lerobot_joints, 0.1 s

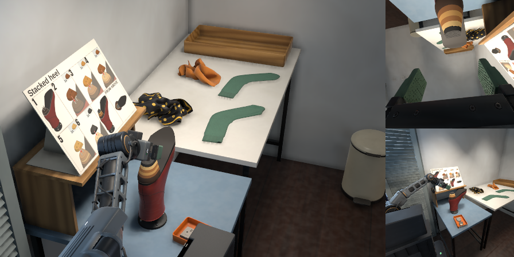R joints 64 -23 95 -20 56 -157, 169 -350 349, 8 -82 -57, 99 10 0, 94. Torso joints 169. Base. Camera -441 653 1159, 35 -77 -53, -91 -41 1
{"j1.pos": 64.4, "j2.pos": -23.4, "j3.pos": 95.0, "j4.pos": -19.9, "j5.pos": 56.2, "j6.pos": -157.3, "grip.pos": 100, "t1.pos": 168.8, "forward.pos": 0.0, "left.pos": 0.0, "turn_left.pos": 0.0}

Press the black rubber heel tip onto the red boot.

{"j1.pos": 64.4, "j2.pos": -23.5, "j3.pos": 94.5, "j4.pos": -19.8, "j5.pos": 56.9, "j6.pos": -157.4, "grip.pos": 100, "t1.pos": 168.8, "forward.pos": 0.0, "left.pos": 0.0, "turn_left.pos": 0.0}
